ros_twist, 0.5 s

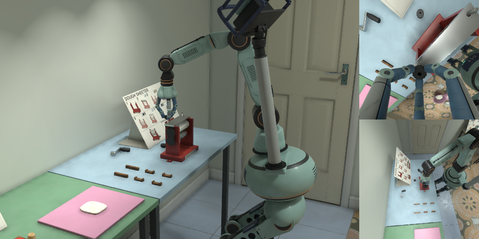R 411 97 221, 0 0 -100, -100 -1 0, 24, tips 0 -19 146, 18 10 146, -18 11 146. Base. Camera -283 1997 835, 30 -91 -30, -95 -31 -1

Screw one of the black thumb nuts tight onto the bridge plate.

twist: {linear: {x: -0.001, y: -0.003, z: -0.014}, angular: {x: 0.00, y: 0.00, z: 0.07}}
gripper: {position: 0.009}
thumb: {thumb_x: 0.000, thumb_y: 0.000, thumb_z: 0.000}
index: {index_x: 0.000, index_y: 0.000, index_z: 0.000}
middle: {middle_x: 0.000, middle_y: 0.000, middle_z: 0.000}
cmd_vel: {linear: {x: 0.000, y: 0.000}, angular: {z: 0.000}}
